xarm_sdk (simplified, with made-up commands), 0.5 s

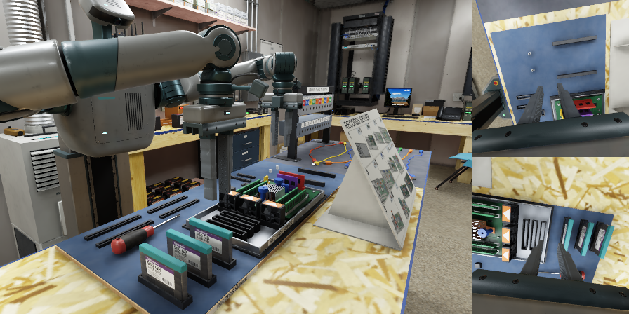R 642 -99 129, 0 0 -100, 6 -100 0, 33. L 517 356 139, 0 0 -100, 100 6 0, 33. Camera 993 -475 325, -61 75 -24, 78 63 0
right.set_servo_cartesian([641.6, -98.5, 128.8, -179.7, 0.2, 3.5])
right.set_gripper_position(220)
left.set_servo_cartesian([517.2, 355.8, 139.0, 179.9, -0.1, 93.5])
left.set_gripper_position(220)

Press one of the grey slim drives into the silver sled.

right.set_servo_cartesian([667.9, -143.4, 117.7, -180.0, 0.0, 3.4])
left.set_servo_cartesian([517.3, 355.6, 138.9, 179.9, -0.1, 93.5])
